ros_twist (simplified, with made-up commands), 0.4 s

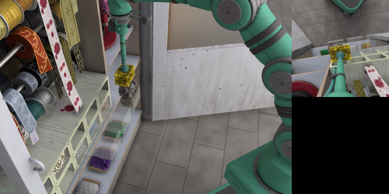R 311 -574 862, 1 0 -100, 71 71 1, 0. Camera 663 250 1566, -34 -64 -69, -88 48 -1

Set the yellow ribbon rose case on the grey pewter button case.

twist: {linear: {x: -0.036, y: -0.038, z: -0.017}, angular: {x: 0.00, y: 0.00, z: 0.00}}
gripper: {position: 0.000}
